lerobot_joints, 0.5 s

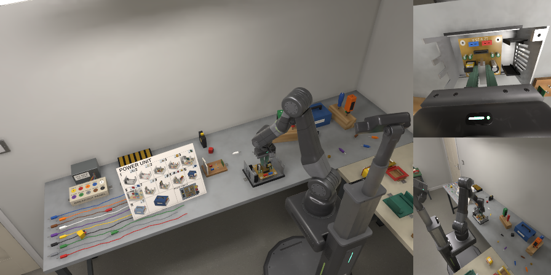R joints -30 33 110 0 37 31, 411 129 80, 0 0 -100, 0 100 0, 16. Torso joints 503. Base. Camera -722 775 1470, 71 -20 -67, -34 -94 -8
{"j1.pos": -30.4, "j2.pos": 32.7, "j3.pos": 110.4, "j4.pos": -0.4, "j5.pos": 36.7, "j6.pos": 30.6, "grip.pos": 14, "t1.pos": 502.5, "forward.pos": 0.0, "left.pos": 0.0, "turn_left.pos": 0.0}

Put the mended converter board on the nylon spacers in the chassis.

{"j1.pos": -30.2, "j2.pos": 33.4, "j3.pos": 110.8, "j4.pos": -0.1, "j5.pos": 35.5, "j6.pos": 29.7, "grip.pos": 0, "t1.pos": 502.6, "forward.pos": 0.0, "left.pos": 0.1, "turn_left.pos": 0.0}
